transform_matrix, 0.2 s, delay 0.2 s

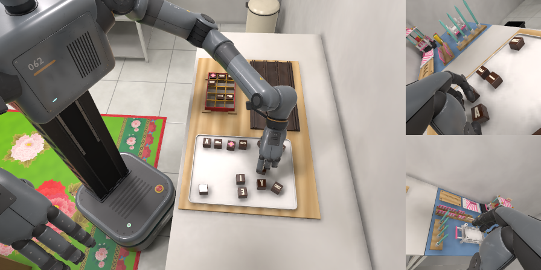R 462 -258 455, 1 -1 -100, 100 0 1, 96, tips 17 -13 122, 29 106 123, 6 107 125, -18 107 121. L 615 237 59, -1 1 -100, -41 91 1, 21, tips 17 -20 107, 26 -72 109, 6 -44 74, -13 -40 67. Camera 731 -229 890, -34 44 -83, 82 57 -3
right matrix: -0.002 1.000 0.007 0.462 1.000 0.002 -0.007 -0.258 -0.007 0.007 -1.000 0.455; gripper: 0.096; thumb: 0.017 -0.013 0.122; index: 0.029 0.106 0.123; middle: 0.006 0.107 0.125; ring: -0.018 0.107 0.121
left matrix: -0.912 -0.409 -0.005 0.615 -0.410 0.912 0.011 0.237 0.000 0.012 -1.000 0.059; gripper: 0.021; thumb: 0.017 -0.020 0.107; index: 0.026 -0.072 0.109; middle: 0.006 -0.044 0.074; ring: -0.013 -0.040 0.067

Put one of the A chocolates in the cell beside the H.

right matrix: 0.001 1.000 0.006 0.461 1.000 -0.001 -0.004 -0.259 -0.004 0.006 -1.000 0.455
left matrix: -0.913 -0.408 0.002 0.627 -0.407 0.913 0.010 0.227 -0.006 0.009 -1.000 0.051; index: 0.026 -0.073 0.109; ring: -0.013 -0.040 0.066
